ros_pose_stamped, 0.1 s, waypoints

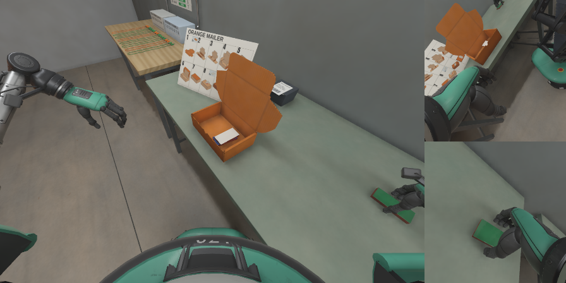R 236 -590 855, 1 1 -100, 56 -83 -1, 70, tips 15 4 124, 21 89 126, 4 89 125, -13 90 122, -28 91 109. L 470 371 973, -1 -1 -100, -9 100 -1, 70, tips 14 -4 125, 21 -90 126, 4 -89 126, -13 -90 122, -27 -90 109. Base. Head 0 48. Camera 111 0 1339, 61 0 -79, 0 -100 0
right_pose: {position: {x: 0.2361, y: -0.5898, z: 0.8549}, orientation: {x: -0.955, y: -0.296, z: -0.006, w: 0.005}}
right_gripper: {position: 0.0703}
right_thumb: {thumb_x: 0.0155, thumb_y: 0.0037, thumb_z: 0.1243}
right_index: {index_x: 0.0211, index_y: 0.0893, index_z: 0.1256}
right_middle: {middle_x: 0.0038, middle_y: 0.0888, middle_z: 0.1248}
right_ring: {ring_x: -0.0129, ring_y: 0.0897, ring_z: 0.1217}
right_little: {little_x: -0.0276, little_y: 0.0913, little_z: 0.1085}
left_pose: {position: {x: 0.4701, y: 0.3706, z: 0.9727}, orientation: {x: 0.045, y: -0.999, z: 0.006, w: 0.006}}
left_gripper: {position: 0.0701}
left_thumb: {thumb_x: 0.0145, thumb_y: -0.0044, thumb_z: 0.1248}
left_index: {index_x: 0.0206, index_y: -0.0899, index_z: 0.1257}
left_middle: {middle_x: 0.0036, middle_y: -0.0891, middle_z: 0.1256}
left_ring: {ring_x: -0.0125, ring_y: -0.0901, ring_z: 0.1220}
left_little: {little_x: -0.0273, little_y: -0.0905, little_z: 0.1088}
base: {forward: 0.0000, left: 0.0000, turn_left: 0.000}
head: {pan: -0.001, tilt: 0.837}

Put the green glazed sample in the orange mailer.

right_pose: {position: {x: 0.2362, y: -0.5899, z: 0.8555}, orientation: {x: -0.957, y: -0.291, z: -0.005, w: 0.003}}
right_gripper: {position: 0.0602}
right_thumb: {thumb_x: 0.0155, thumb_y: 0.0097, thumb_z: 0.1243}
right_index: {index_x: 0.0211, index_y: 0.0852, index_z: 0.1256}
right_middle: {middle_x: 0.0038, middle_y: 0.0836, middle_z: 0.1254}
right_ring: {ring_x: -0.0129, ring_y: 0.0847, ring_z: 0.1217}
right_little: {little_x: -0.0276, little_y: 0.0863, little_z: 0.1095}
left_pose: {position: {x: 0.4703, y: 0.3707, z: 0.9725}, orientation: {x: 0.045, y: -0.999, z: 0.006, w: 0.007}}
left_gripper: {position: 0.0705}
left_index: {index_x: 0.0207, index_y: -0.0903, index_z: 0.1257}
left_middle: {middle_x: 0.0037, middle_y: -0.0888, middle_z: 0.1251}
left_ring: {ring_x: -0.0126, ring_y: -0.0904, ring_z: 0.1220}
left_little: {little_x: -0.0275, little_y: -0.0916, little_z: 0.1087}
base: {forward: 0.0002, left: -0.0003, turn_left: -0.001}
head: {pan: -0.013, tilt: 0.830}
